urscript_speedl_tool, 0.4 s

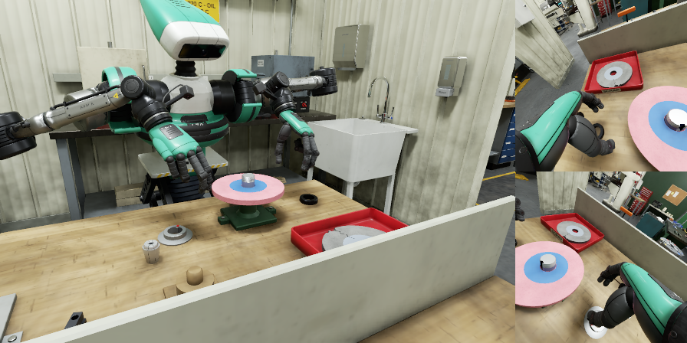R -132 241 623, 16 98 14, 70 -2 -72, 58, tips 15 10 124, 24 84 126, 6 84 125, -10 41 66, -22 39 59. L 95 239 780, -16 97 -17, -81 -3 59, 65, tips 15 -10 124, 23 -90 126, 6 -90 125, -10 -40 66, -21 -39 59. Base. Camera 365, 1 33 95, 100 -2 0

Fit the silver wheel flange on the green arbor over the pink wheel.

speedl(in_tool([-0.101, -0.029, 0.004, 0.03, -0.42, -0.10]), a=5) # right
rq_move(117) # right
set_thumb([0.000, 0.010, 0.000]) # right
set_index([0.000, -0.012, 0.000]) # right
set_middle([0.000, -0.013, 0.000]) # right
set_ring([0.000, 0.000, 0.000]) # right
set_little([0.000, 0.000, 0.000]) # right
speedl(in_tool([-0.091, -0.055, -0.007, 0.11, -0.38, -0.50]), a=5) # left
rq_move(86) # left
set_thumb([0.000, 0.032, 0.002]) # left
set_index([0.000, -0.002, 0.000]) # left
set_middle([0.000, -0.002, 0.003]) # left
set_ring([0.000, 0.000, 0.002]) # left
set_little([0.000, 0.003, 0.001]) # left
set_base([0.000, 0.000, 0.000])
